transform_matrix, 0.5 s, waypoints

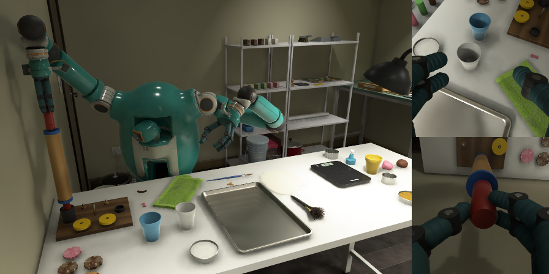R 481 -263 433, 0 0 -100, 91 43 0, 17, tips 0 -16 145, 12 16 146, -12 19 146. L 401 250 266, 51 -60 -61, -77 -64 -1, 65, tips 0 42 145, 12 -40 146, -12 -40 146. Base. Camera 1442 242 652, -94 -1 -33, 0 100 -3
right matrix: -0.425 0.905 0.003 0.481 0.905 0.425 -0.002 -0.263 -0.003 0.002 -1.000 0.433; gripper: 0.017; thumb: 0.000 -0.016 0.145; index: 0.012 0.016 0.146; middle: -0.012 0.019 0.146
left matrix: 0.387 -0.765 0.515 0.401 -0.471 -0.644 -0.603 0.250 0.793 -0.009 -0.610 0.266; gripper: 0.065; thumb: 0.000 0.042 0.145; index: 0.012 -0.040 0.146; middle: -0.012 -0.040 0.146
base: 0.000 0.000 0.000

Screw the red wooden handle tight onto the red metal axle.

right matrix: 0.619 0.786 0.001 0.482 0.786 -0.619 -0.003 -0.261 -0.002 0.003 -1.000 0.430; gripper: 0.002; thumb: 0.000 -0.001 0.138; index: 0.012 0.005 0.142; middle: -0.012 0.006 0.142
left gripper: 0.066; index: 0.012 -0.041 0.147; middle: -0.012 -0.041 0.147
